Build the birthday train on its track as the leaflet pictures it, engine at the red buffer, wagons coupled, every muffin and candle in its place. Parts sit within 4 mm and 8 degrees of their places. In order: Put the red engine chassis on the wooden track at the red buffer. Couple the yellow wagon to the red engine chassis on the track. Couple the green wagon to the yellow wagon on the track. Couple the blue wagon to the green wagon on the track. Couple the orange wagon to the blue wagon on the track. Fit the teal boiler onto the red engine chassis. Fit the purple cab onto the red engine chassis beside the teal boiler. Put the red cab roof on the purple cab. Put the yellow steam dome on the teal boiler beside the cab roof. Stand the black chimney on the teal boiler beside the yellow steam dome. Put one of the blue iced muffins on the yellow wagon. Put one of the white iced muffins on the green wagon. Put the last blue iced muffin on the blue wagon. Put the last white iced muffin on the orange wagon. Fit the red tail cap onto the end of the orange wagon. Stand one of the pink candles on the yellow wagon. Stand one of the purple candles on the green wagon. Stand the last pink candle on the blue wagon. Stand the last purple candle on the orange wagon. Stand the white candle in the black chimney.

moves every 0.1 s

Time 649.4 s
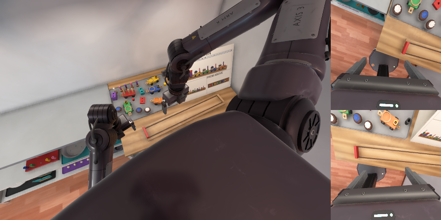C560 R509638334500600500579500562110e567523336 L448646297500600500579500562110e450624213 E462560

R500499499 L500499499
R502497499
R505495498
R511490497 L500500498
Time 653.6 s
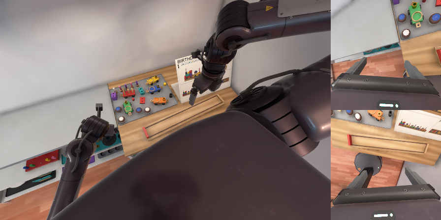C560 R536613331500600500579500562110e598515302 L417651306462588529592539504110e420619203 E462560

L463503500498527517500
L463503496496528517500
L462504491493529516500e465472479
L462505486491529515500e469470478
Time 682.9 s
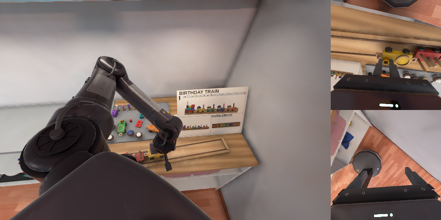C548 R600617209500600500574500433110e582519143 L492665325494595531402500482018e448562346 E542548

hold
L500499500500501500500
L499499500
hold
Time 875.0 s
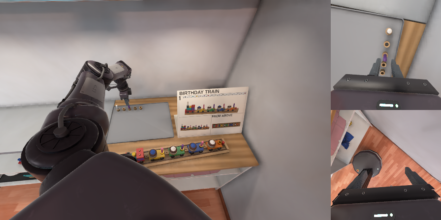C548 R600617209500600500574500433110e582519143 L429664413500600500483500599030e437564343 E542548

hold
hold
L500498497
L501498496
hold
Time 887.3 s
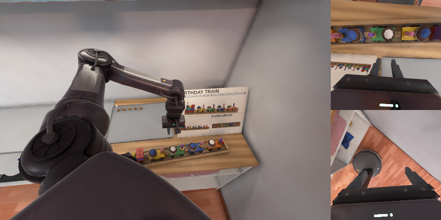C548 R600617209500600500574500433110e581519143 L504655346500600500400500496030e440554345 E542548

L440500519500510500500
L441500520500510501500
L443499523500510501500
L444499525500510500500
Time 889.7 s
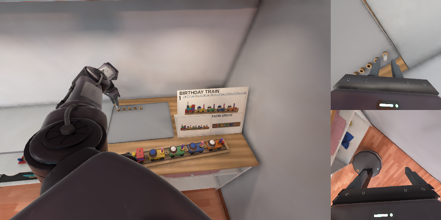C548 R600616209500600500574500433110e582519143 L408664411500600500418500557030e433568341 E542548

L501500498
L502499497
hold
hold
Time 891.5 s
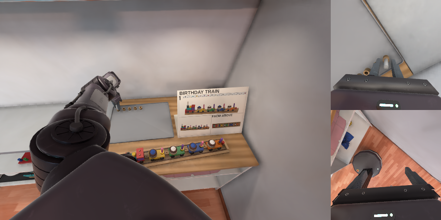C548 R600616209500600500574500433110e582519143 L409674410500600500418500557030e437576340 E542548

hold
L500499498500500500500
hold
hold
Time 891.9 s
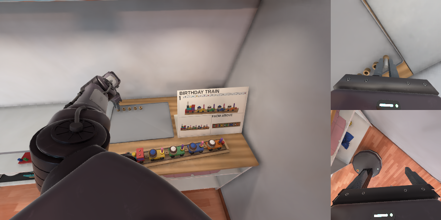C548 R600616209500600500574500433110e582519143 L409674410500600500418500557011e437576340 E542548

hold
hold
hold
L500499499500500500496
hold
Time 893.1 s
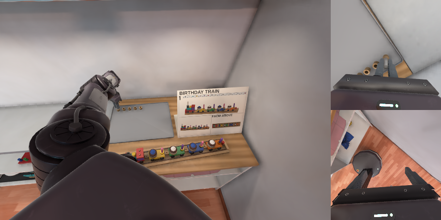C548 R600616209500600500574500433110e582519143 L409672410500600500418500557011e436575340 E542548

L500470498
L501460497
L503456493500501500500
L504460487499502500500
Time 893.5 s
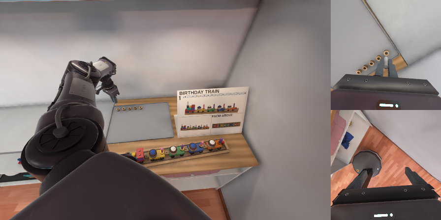C548 R600616209500600500574500433110e582519143 L409656409500600501419499558011e428562340 E542548

L509471476499505500500
L515483465499508500500
L519491457500510499500
L521496452500511499500
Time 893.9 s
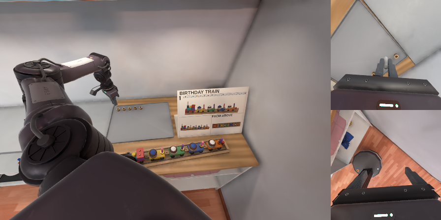C548 R600616209500600500574500433110e582519143 L415649397500600500425500567011e408555327 E542548

L524499446500512500500
L526500442500513500500
L527500439499514499500e476499465
L527500438499514499500e481490470
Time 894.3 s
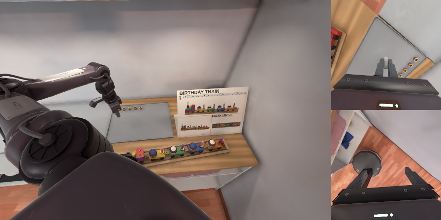C548 R600616210500600500574500433110e582519143 L427649369500600501442499582011e394557310 E542548

L526500439499514500500e485488473
L526500439499514500500
L527500439499514499500
L527500439499514499500e492496479
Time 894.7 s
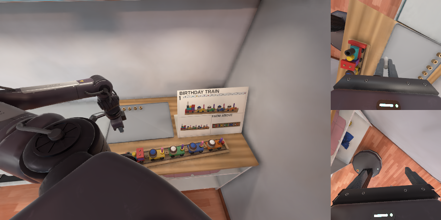C548 R600617210500600500574500433110e582519144 L439649343500600501461499592011e389553298 E542548

L525500441499514499500e494499484
L524500444499513500500e497497489
L520500452499511500500e499496496
L515500463499508500500e500496499
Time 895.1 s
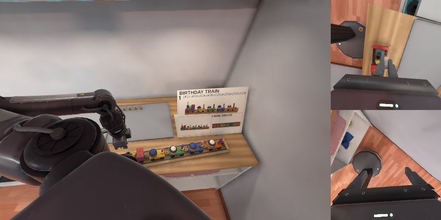C548 R600616210500600500574500433110e582519144 L449649321500600500479500598011e387551294 E542548

L509501477499505499500e500498501
L505501488500503499500e499501501
L501501495
L499500499500500500500
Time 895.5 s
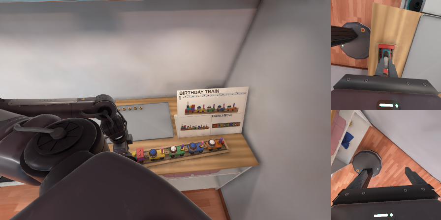C548 R600617210500600500574500433110e582519144 L451650317500600500483500598011e387552293 E542548

L499500499
hold
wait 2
L499500500
L498500500
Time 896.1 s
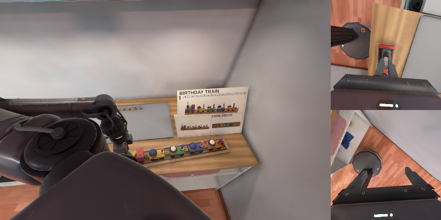C548 R600617210500600500574500433110e582519144 L451650317500600500483500598011e387552293 E542548

hold
hold
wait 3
L499501499
L499503499
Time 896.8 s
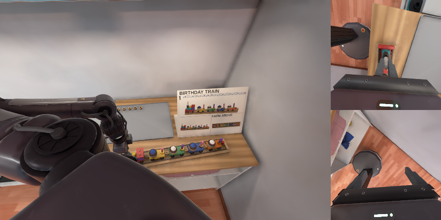C548 R600617210500600500574500433110e582519144 L450650317500600500482500598011e387551293 E542548

L499504499
L499505499
L499505499
L499505499
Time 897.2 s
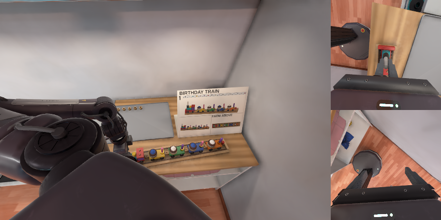C548 R600617210500600500574500433110e582519144 L450652317500600500483500598011e387551294 E542548

L500504500
L500504500
L499505499
L499505499
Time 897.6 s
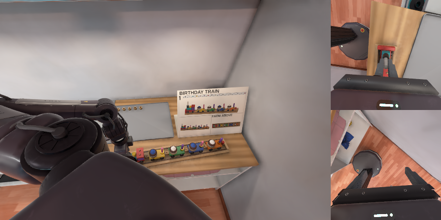C548 R600617210500600500574500433110e582519144 L450654317500600500483500598011e388551296 E542548

L499503499
hold
L500500499
hold
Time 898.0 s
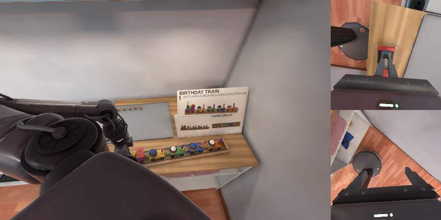C548 R600617210500600500574500433110e582519144 L450655317500600500483500598011e388551296 E542548

hold
hold
L499500499500500500513
hold
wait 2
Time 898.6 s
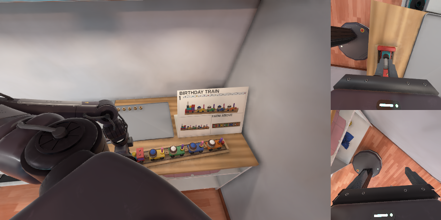C548 R600617210500600500574500433110e582519144 L450656317500600500483500598011e388551296 E542548

hold
hold
hold
hold
L500495499
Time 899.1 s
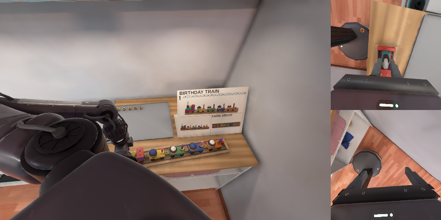C548 R600617210500600500574500433110e582519144 L450655317500600500482500598024e388551296 E542548

L500490499
L499483500e497500492
L499478500500500500540e495506487
L499476505500500500540e495522483
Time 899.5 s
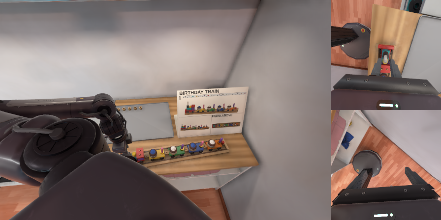C548 R600617210500600500574500433110e582519144 L450648317500600500483500598024e387552292 E542548

L498477512500500500540e498530488
L495481523500500500540e503515503
L493486533500500501540e504495517
L493490537500500501538e505486522
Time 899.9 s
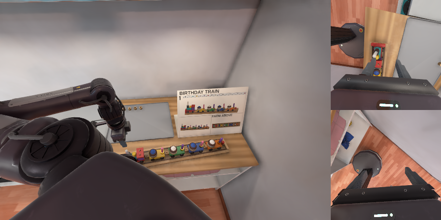C548 R600617210500600500574500433110e583519144 L448640329500600500482500598064e387558292 E542548

L494493535500500500500e505485520
L496495525e503488513
L497497515e503493508
L498498506e503497505
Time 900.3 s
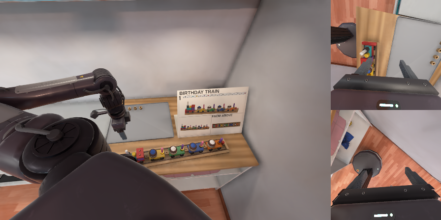C548 R600617210500600500574500433110e582519143 L447638338500600500482500598080e388553298 E542548

hold
hold
hold
hold
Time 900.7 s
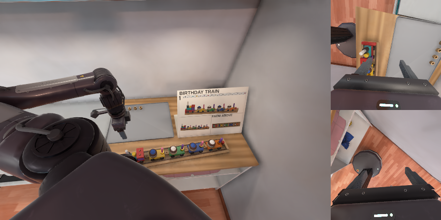C548 R600617210500600500574500433110e582519144 L447638339500600500482500598080e389553298 E542548

hold
hold
hold
hold
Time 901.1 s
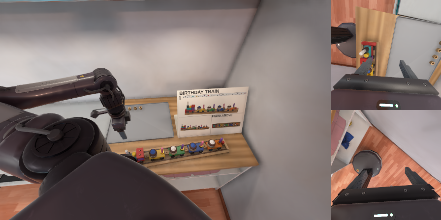C548 R600617210500600500574500433110e582519144 L447638339500600500482500598080e389553298 E542548

done
